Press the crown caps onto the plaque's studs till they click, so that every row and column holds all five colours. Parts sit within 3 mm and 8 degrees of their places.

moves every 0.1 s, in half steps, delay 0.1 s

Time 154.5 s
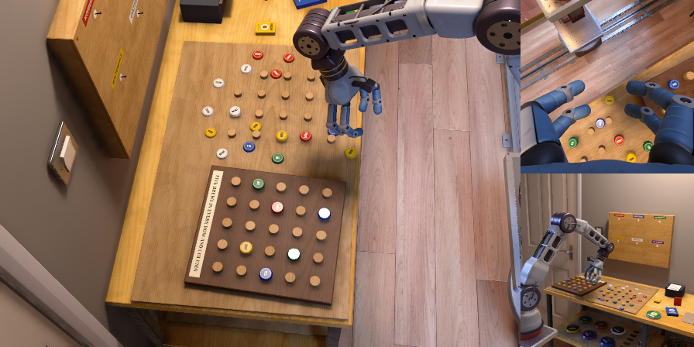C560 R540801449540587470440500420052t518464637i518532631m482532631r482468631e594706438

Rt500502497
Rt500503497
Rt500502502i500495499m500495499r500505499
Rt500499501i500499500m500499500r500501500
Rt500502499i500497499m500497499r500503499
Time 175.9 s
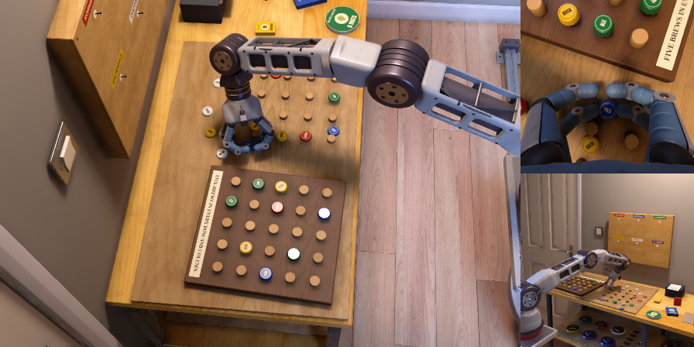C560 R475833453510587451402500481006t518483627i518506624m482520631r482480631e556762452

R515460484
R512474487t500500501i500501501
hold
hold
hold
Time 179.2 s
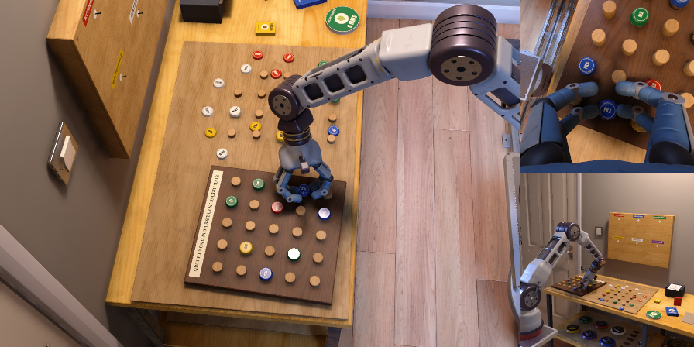C560 R508829418510587451402501482021t518481631i518519631m482520631r482480631e576719433

Rt500498500i500502500m500499499r500500499
R500500500t500495500i500504500m500502500r500497500
R500496500t500496500i500504500m500503500
R500488500r500497500
R500482500
R500486500
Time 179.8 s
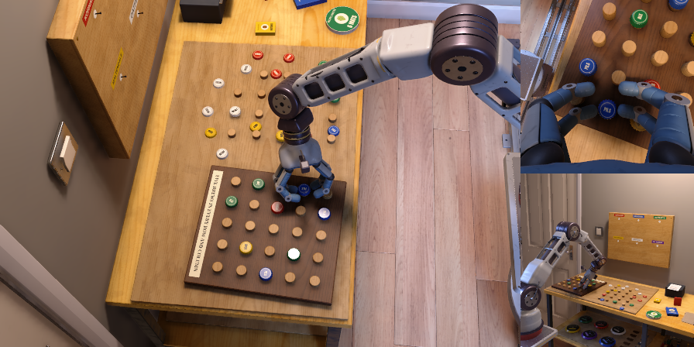C560 R508828418510587451402500482030t518477631i518523631m482523631r482477631e577719433

hold
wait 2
Rt500505500i500496500m500496500r500503500
Rt500507500i500495500m500495500r500505500
Ri500495500m500495500
Ri500495500m500495500r500505500
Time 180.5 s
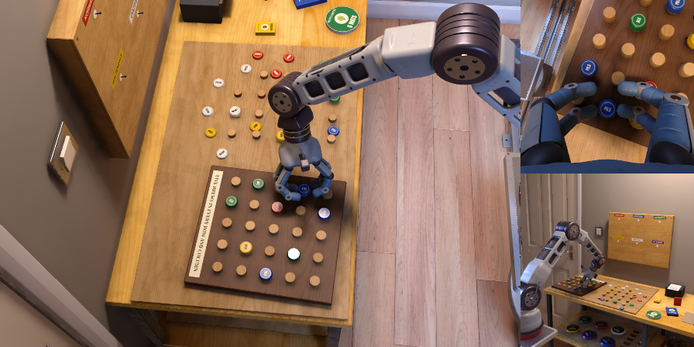C560 R508826418510586451402501482023t518481631i518520631m482520631r482479630e577718433

Ri500495500m500495500r500505500
Rt500502500i500495500m500495500r500505500
Rt500502500i500495500m500495500r500505500
Rt500503500i500495500m500495500r500505500
Rt500504500i500495500m500495500r500505500
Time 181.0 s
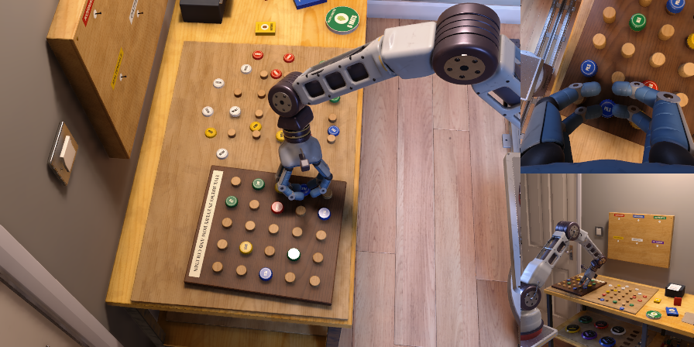C560 R508826418510586451402501482012t518485631i518513631m482513631r482486630e577718433

Rt500504500i500495500m500495500r500505500
Rt500504500i500495500m500495500r500505500
Rt500504500i500495500m500495500r500505500
Rt500504500r500505500
Rt500505500
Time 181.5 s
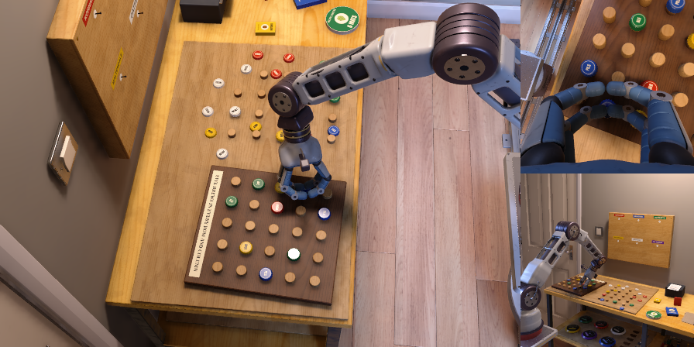C560 R508826418510586451402501482000t518491631i518506631m482506631r482493631e577718433

Rt500502498i500497498m500496498r500503498
R500498500t500502498i500495497m500494497r500505497
Rt500502498
R500502500
R500508500
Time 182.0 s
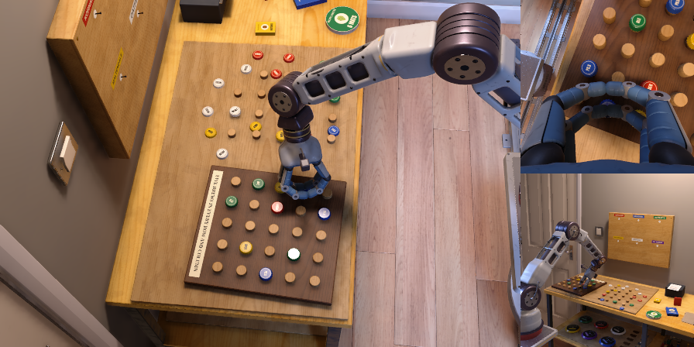C560 R508826418510587451402501482000t518493631i518505631m482506631r482494631e577718433

R500512500m500496497
R500522500r500504497
R500538500r500504498
R500546500500500500500t500502499
R502542501i500497498r500504501
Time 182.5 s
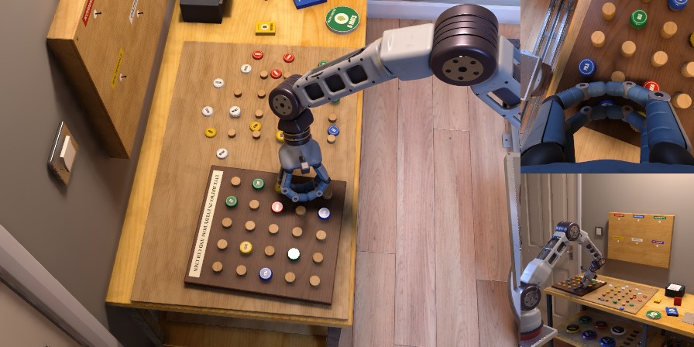C560 R508829418509587451402500482000t518493631i518505631m482505627r482493628e576719433

Rm500497502
Rt500501498
hold
R501524502t500499499i500500499m500500503r500502503
R501498502t500490501i500511501m500511505r500491505
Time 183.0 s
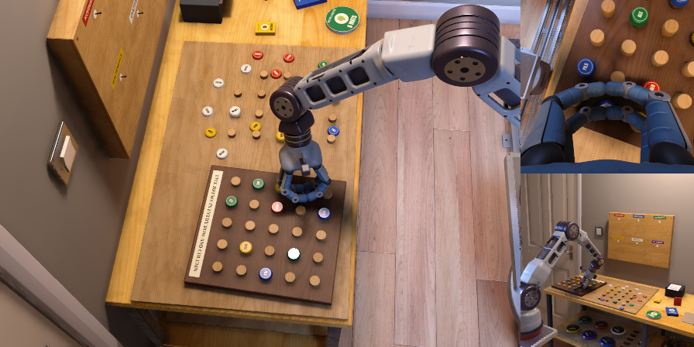C560 R508829418508588453402500482000t518492630i518505630m482505627r482492627e577719432

R503482511494498498500t500480502i500523501m500523504r500479504
R503474526494494498500t500478501i500525500m500526502r500476502
R503476545496492499500
R505482564498488499500
R507486580498486499500t500498500m500503500r500497500
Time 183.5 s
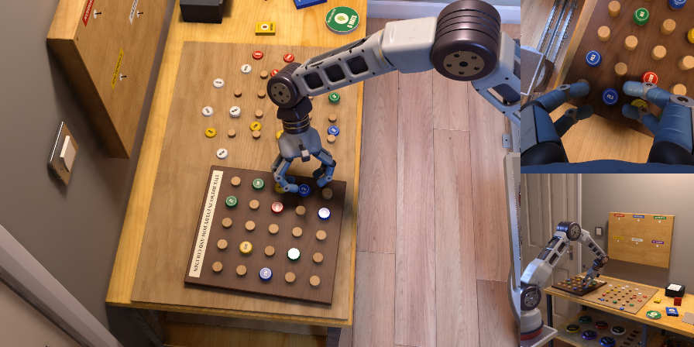C560 R508824425511587452403500478045t518469631i518530631m482530631r482470631e578718435

R506492590500486500500i500501500
R507496594500486500500t500501499m500499500
R507500594500486500500r500501500
R505510585500488500500
R506516571500490500500
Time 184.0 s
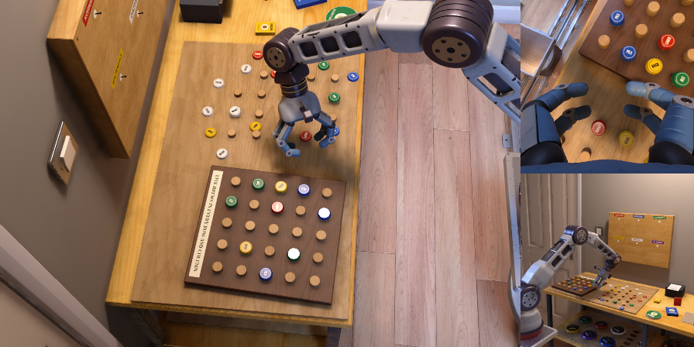C560 R510823449517587453406500465047t518469631i518531630m482531631r482469631e577723446

R504522549500492500500
R501526530
R500524513
R501520504500498500500
R500512500
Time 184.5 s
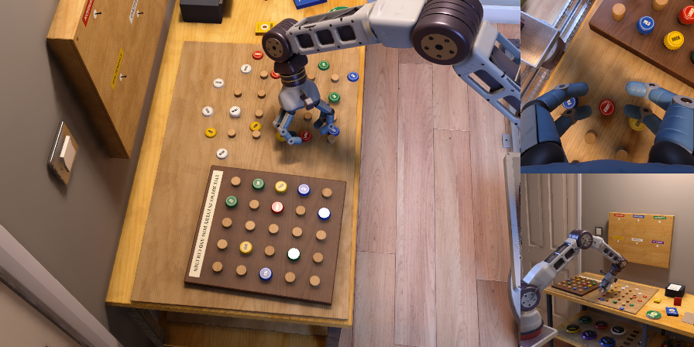C560 R511828458520586454408500461047t518469630i518531630m482531631r482469631e574729452

hold
hold
R500500500
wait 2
R500510500t500502500i500497500m500497500r500504500
R502520501t500506500i500493500m500493500r500507500
R502522501t500509500i500490500m500490500r500510500
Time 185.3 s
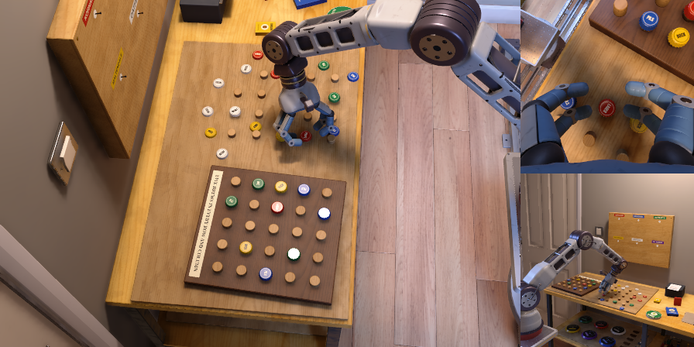C560 R511831458520586454408500460044t518470630i518530630m482530631r482471631e574730453

R500516500t500511500i500489500m500488500r500511500
Rt500510500i500489500m500490500r500505500
R500504500t500507500i500495500m500495500r500505500
Rt500502500m500499499r500501499
R500500500t500494499i500498498m500495497r500506497
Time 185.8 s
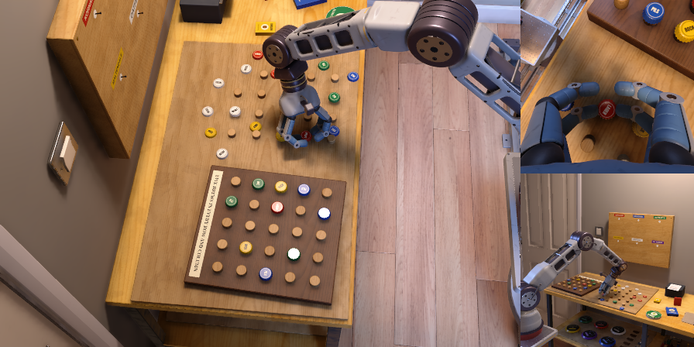C560 R511834458520586454408500460017t518484631i518517630m482519631r482479631e573732453

R501496498t500497498i500493496m500490495r500511495
R501490498t500503496i500487493m500484492r500516492
R500480500m500483491r500517491
R498470499
R490462493502502501500i500498499
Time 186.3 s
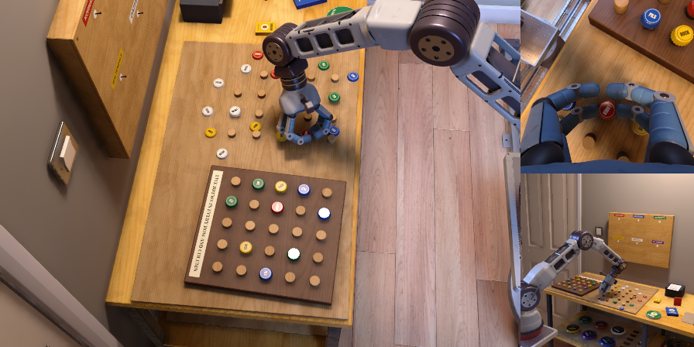C560 R511831458520586454408500460005t518484627i518506624m482520631r482480631e573731453

R481462486i500500501
R485474489500502500500
hold
hold
hold
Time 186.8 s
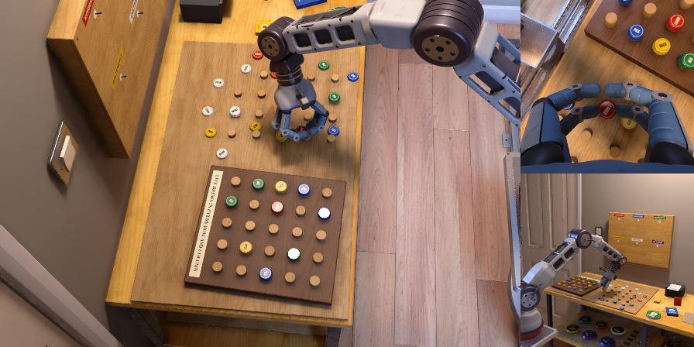C560 R509824456519587454408500462004t518485626i518505625m482520631r482480631e574729451

R488496490500502500500
R471492479500504500500
R452492465500506500500
R441494455500508500500
R430494447500508500500
R425496444500508500500
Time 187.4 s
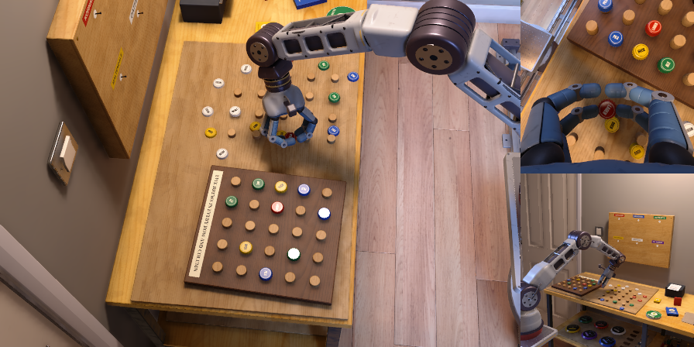C560 R500823450517587453406500466004t518485626i518505625m482520631r482480631e570732448

R424500441500508500500
R424500441500508500500
R422502441499510502500
R425502444499510502500
R435500451499508502500
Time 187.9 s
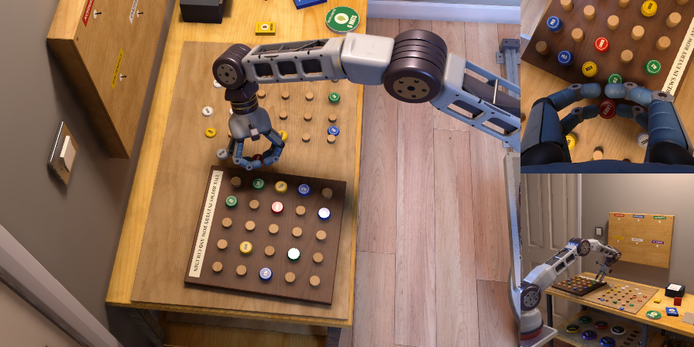C560 R480822434514587452404501472004t518485626i518505625m482519631r482480631e560745441

R449502461500506500500
R467506477
R483512488
R495512496
R499514498
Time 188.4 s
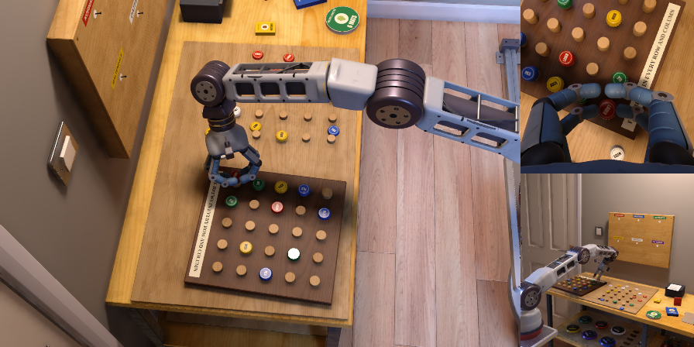C560 R468823426512587452403501477004t518485626i518505625m482519631r482480631e553759437

R500508500
hold
hold
hold
R501510502t500499501
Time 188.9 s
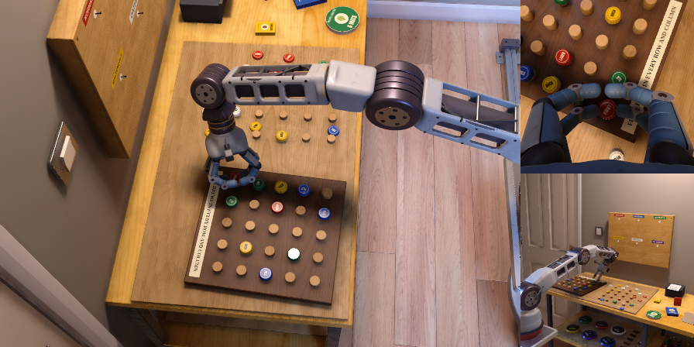C560 R468825425512587452403500477004t518485626i518505625m482519631r482480631e553760437

R501518502i500503501m500487493r500514493
R501522502500502500500t500498503i500508504m500493497r500508497
R500516500t500498504i500512506m500498500r500503500
R500510500t500498503
hold
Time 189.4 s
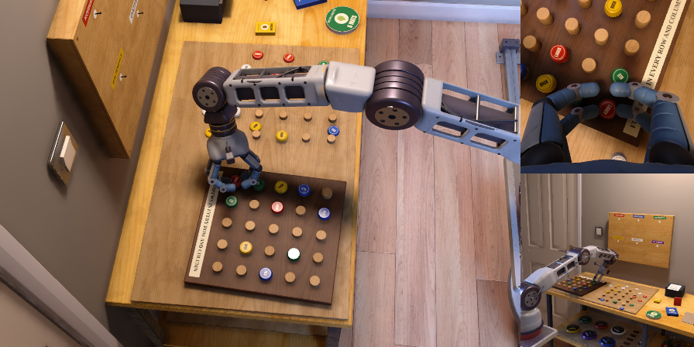C560 R468829426511587452403500478014t518483630i518513629m482520631r482480631e553760437

Rm500497499
Rr500504499
Rt500498500i500502500m500498499r500503499
Rt500495500i500506500m500501499r500499499
R500500500t500495500m500502499r500498499
R500490500m500503499r500497499
R501482498
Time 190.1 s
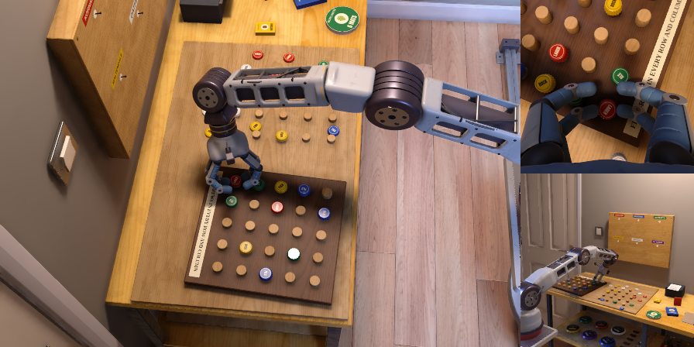C560 R468829426512587452403500478027t518478631i518521631m482521630r482479630e553760437

R501486498m500502500r500498500
hold
hold
hold
R499498502t500503500i500498500m500499501r500501501
R499496502t500506500i500495500m500496501r500504501
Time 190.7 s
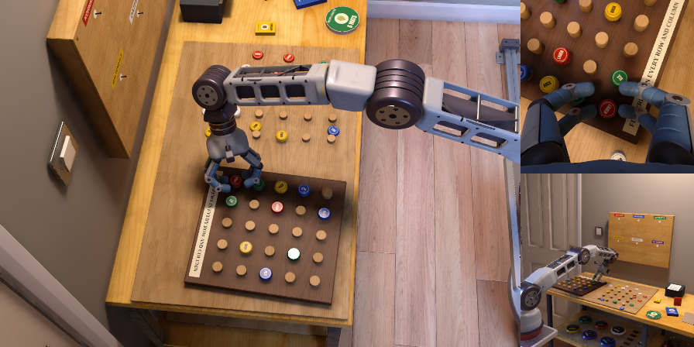C560 R469827426512587452403500478030t518477631i518523631m482523630r482477630e553759437

Ri500495500m500495500r500505500
R500498500i500495500m500495500r500505500
Rt500502500i500495500m500495500r500505500
R500502500i500495500m500495500r500505500
R500510500t500502500i500495500m500495500r500505500
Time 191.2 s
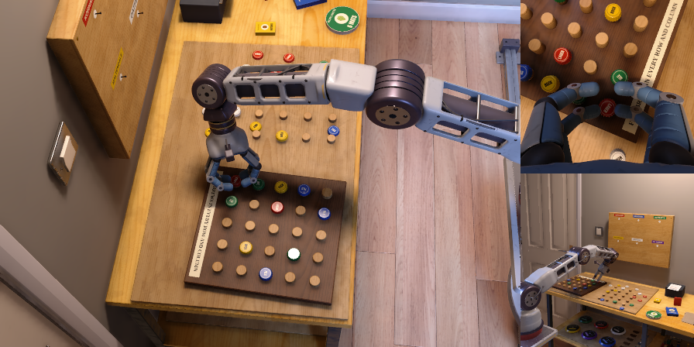C560 R468826426511587452403500478017t518483631i518516631m482517631r482483631e553759437

R500518500t500503500i500495500m500495500r500505500
R500536500t500504500i500495500m500495500r500505500
R502552499t500504500i500495500m500495500r500505500
R502552499t500504500i500495500
Rt500504500i500495500r500502503
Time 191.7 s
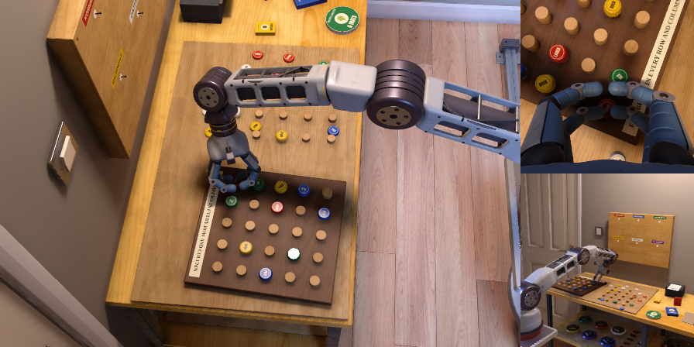C560 R468828426510587453403499478005t518488631i518509631m482512628r482488627e553760437

Rt500504500i500496500m500498503r500502503
Rt500504500
Rt500504500r500501504
R504534501t500494499i500508499m500503504r500499504
R504504501t500490499i500512499m500508505r500495505
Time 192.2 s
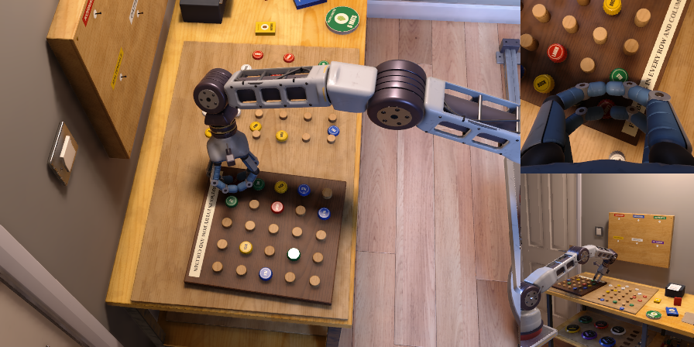C560 R468829426510588454403499478000t518493631i518506632m482511627r482487627e553759436

R505482510492500498500t500487499i500514499m500513505r500490505
R507474525494502498500t500488501i500514500m500518505r500483505
R511474545496504499500t500489501i500513500m500515501r500486501
R516482563498506499500t500489501i500512500m500510499r500490499
R521484582498508499500m500504498
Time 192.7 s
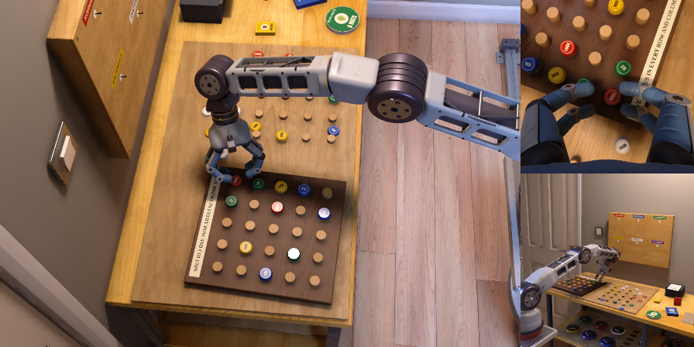C560 R470824432510587451402500480034t518475631i518525630m482529632r482472632e554758440

R524490593498508499500m500501499
R524498599500508500500
R524506599500508500500t500500499
R523514591500508500500
R520520577500506500500
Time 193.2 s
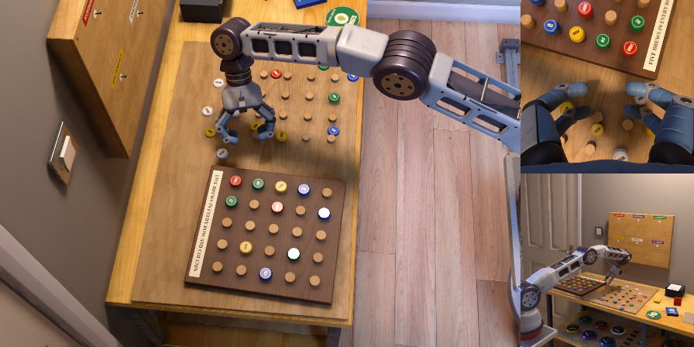C560 R477824459506586450401500488046t518469631i518531630m482531631r482469631e559757455

R515522555500506500500
R507528531
R504524516
R501520504
R500512500
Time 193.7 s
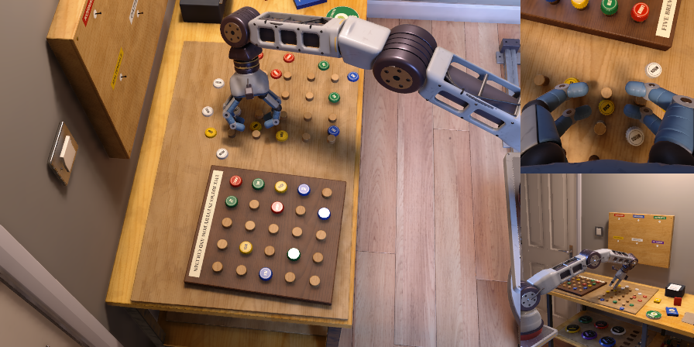C560 R479829467505586450400500490046t518469631i518531630m482531631r482469631e560760460

hold
R500502500
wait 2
R500514500t500502500i500497500m500497500r500503500
R502528501t500505500i500494500m500493500r500507500
R502530501t500508500i500490500m500490500r500510500
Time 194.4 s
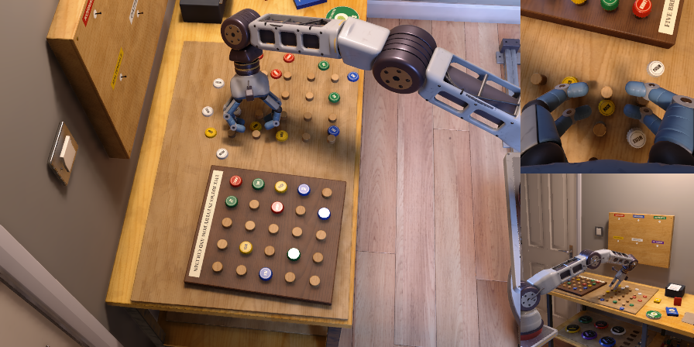C560 R479831467505586450400500490046t518469631i518531630m482531631r482469631e560761460

R502520499t500510500i500489500m500489500r500511500
R501510498502500501500t500510500i500489500m500490500r500510500
R500504500t500508500i500495500m500495500r500505500
Rt500503500m500499500r500501500
R500504500t500494499i500498498m500495497r500505497
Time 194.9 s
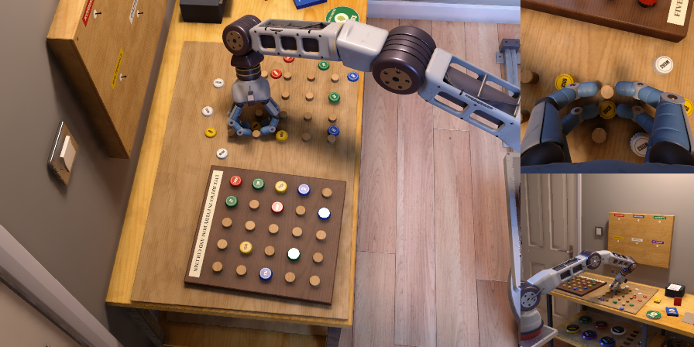C560 R479835467505587451400500490019t518482631i518517630m482520631r482479631e560761460

R500500500t500497498i500493496m500490495r500511495
R500494500t500502496i500487493m500485492r500516492
R500482500t500506496m500484491r500517491
R501468498
R503460489t500501499i500498499
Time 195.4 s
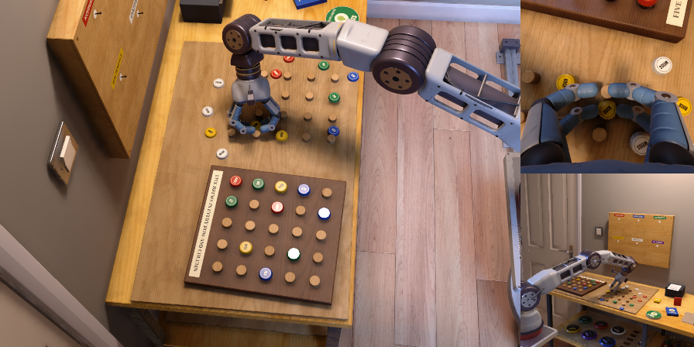C560 R479834467505587451400500490008t518483627i518507625m482520631r482479631e560761460

R508460480
R508474481t500499501i500501501
hold
hold
hold
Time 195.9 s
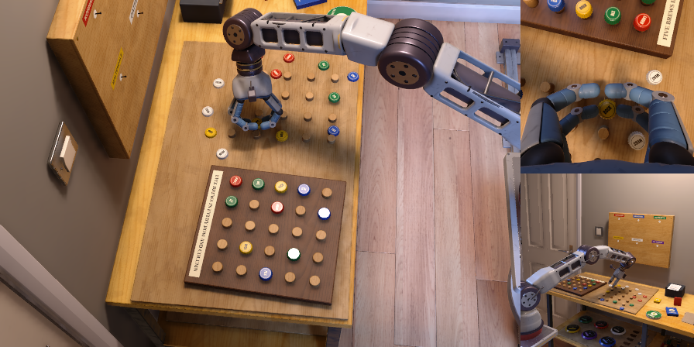C560 R480827464505587451400500490005t518484627i518505624m482520631r482479631e562754457

R507490485
R514482467
R524478442
R530486428
R536486415
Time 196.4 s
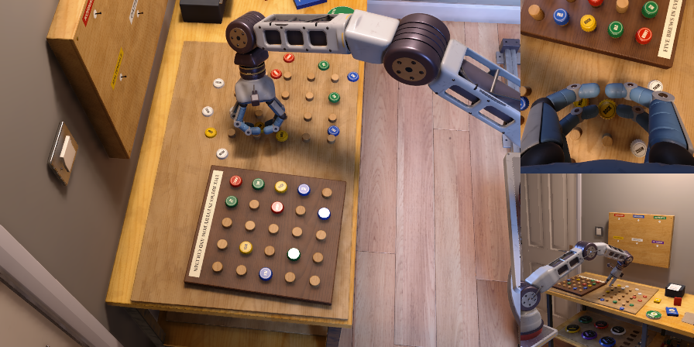C560 R483824458505587450400500490006t518484627i518506624m482520631r482479631e564745454

R540492410
R541496406
R539498405
R539498407
R539498407
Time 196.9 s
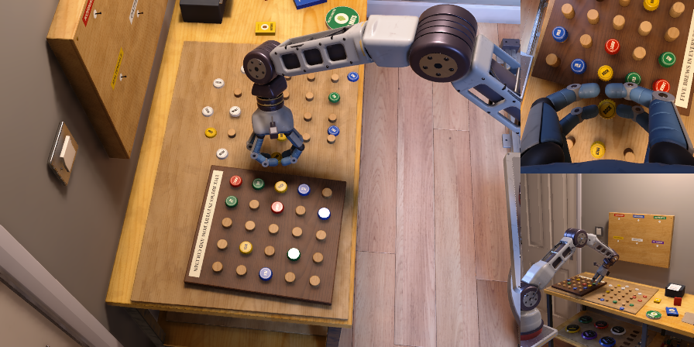C560 R493822434505587451400500490006t518484627i518506624m482520631r482479631e571727441

R541500408
R540500410
R534500423
R525500439
R516506461
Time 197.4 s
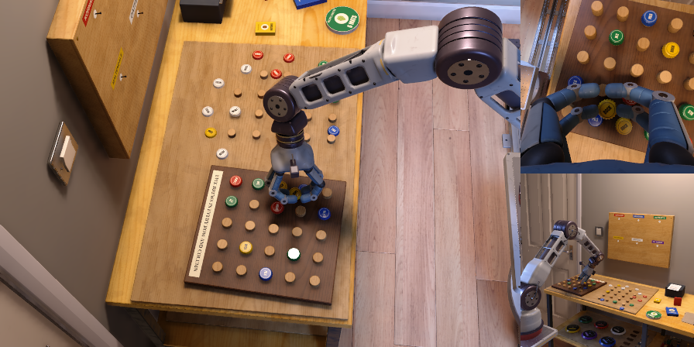C560 R503822411505587451400500490006t518484627i518506624m482520631r482479631e578717429

R508510480
R504514493
R501512498
R500508500
hold
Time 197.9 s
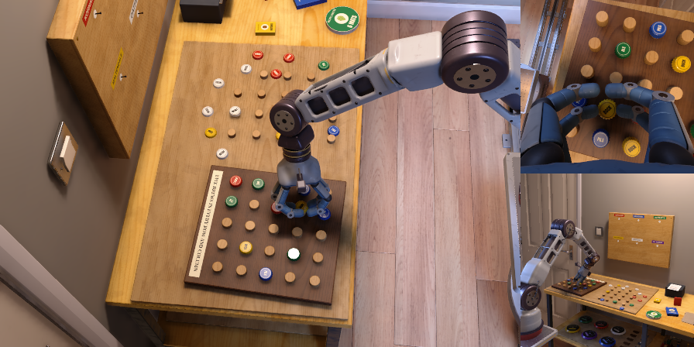C560 R505825405505587450400500490006t518484627i518506624m482520631r482479631e579716426

hold
hold
R498512501m500485492r500516492
R498522501t500499502i500505503m500490496r500511496
R498524501t500498503i500511506m500496499r500505499
R500516500t500498503i500512506m500498500r500502500
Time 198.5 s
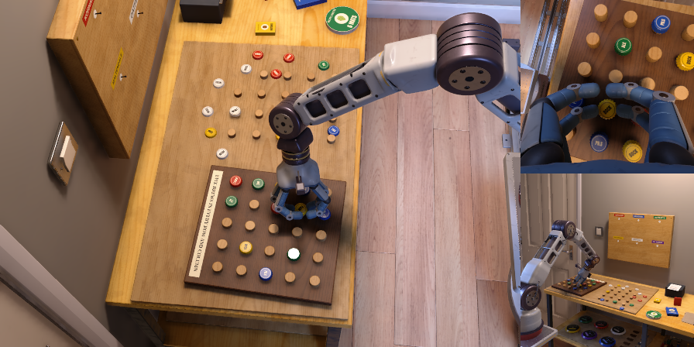C560 R505828405505587450400500490008t518483628i518508626m482520631r482480631e577717427

R500510500
Rm500497499r500503499
hold
hold
R500502500t500497500i500504500m500500499r500500499
R500500500t500495500i500505500m500502499r500498499
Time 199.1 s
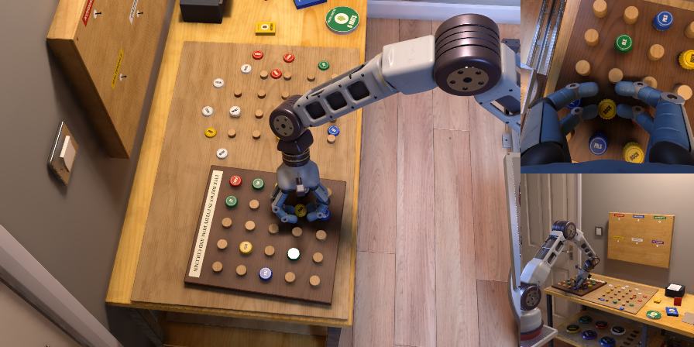C560 R505829405505587451400500490020t518481630i518518631m482520631r482480631e576718427

R500492500
R501482498m500503499r500497499
R500484500m500502500r500498500
hold
hold
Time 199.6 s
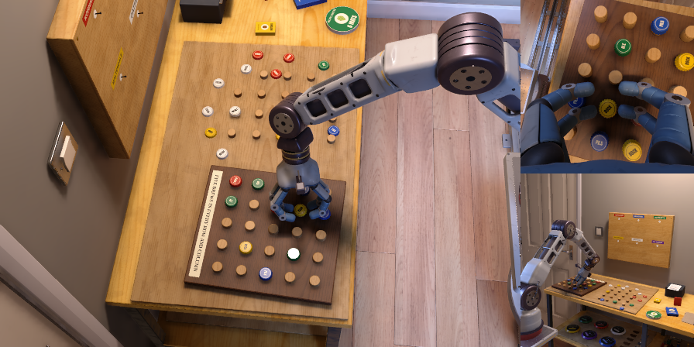C560 R505827405505587450400500490030t518476630i518523631m482523630r482477630e577717427

hold
R501498498t500505501i500496500m500497501r500503501
R501496498t500506500i500495499m500496500r500504500
Ri500495500m500495500r500505500
Rt500503500i500495500m500495500r500505500
Rt500502500i500495500m500495500r500505500
R500504500t500502500i500495500m500495500r500505500
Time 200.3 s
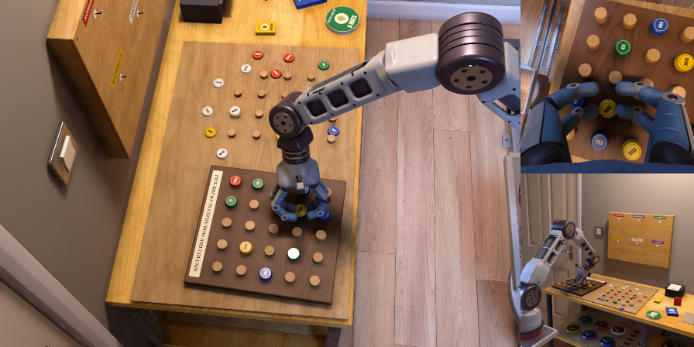C560 R505826405505587450400500490019t518482631i518518631m482519630r482481630e578717426

R500510500t500503500i500495500m500495500r500505500
R500516500t500503500i500495500m500495500r500505500
R501530498t500504500i500495500m500495500r500505500
R501542498t500504500i500495500m500496501r500504501
R501542498t500504500i500495500
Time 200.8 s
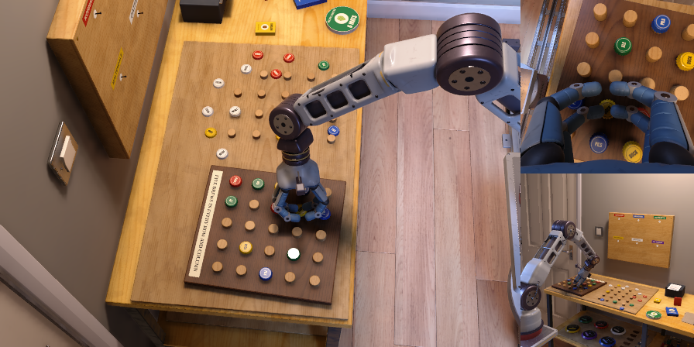C560 R505828405504587450400500490008t518486631i518510631m482511629r482488629e577718426

R502542499t500504500i500495500r500503503
R502540499t500504500r500502503
Rt500504500
R502536501t500496499i500507499m500502503r500501503
R502512501t500492500i500510499m500506504r500497504
